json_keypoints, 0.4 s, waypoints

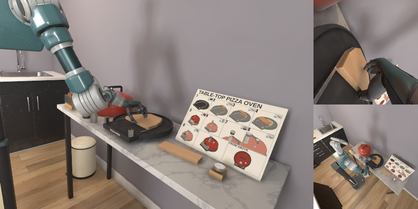R 535 -163 924, 25 -57 -78, 95 -1 30, 63, tips 15 8 124, 24 86 126, 7 85 126, -10 40 66, -21 39 60. Base. Camera -134 -888 1284, 72 65 -26, 69 -72 9
{"arm": {"points": [505.7, -94.8, 1018.4, 495.9, -162.8, 911.7, 574.5, -163.4, 936.8], "thumb": [15.0, 8.0, 124.3], "index": [23.7, 85.5, 125.7], "middle": [6.7, 85.5, 125.6], "ring": [-10.2, 40.1, 65.8], "little": [-21.1, 39.2, 59.7]}, "base": [0.0, 0.0, 0.000]}

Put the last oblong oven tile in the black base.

{"arm": {"points": [486.9, -95.1, 1062.7, 477.4, -163.2, 956.1, 555.5, -163.8, 981.1], "thumb": [15.3, 8.7, 124.3], "index": [23.7, 86.0, 125.7], "middle": [6.6, 86.0, 125.6], "ring": [-10.2, 40.0, 65.7], "little": [-21.6, 39.3, 59.2]}}
